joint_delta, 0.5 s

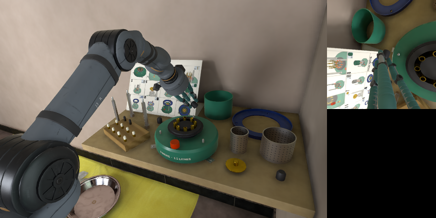R joints -11 7 58 61 -35 31 53, 872 21 127, 60 -16 -79, -52 -82 -23, 30. Torso joints 742. Base. Camera 118 -268 523, 77 44 -46, 45 -89 -11

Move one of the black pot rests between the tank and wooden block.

R511400409637340552054491
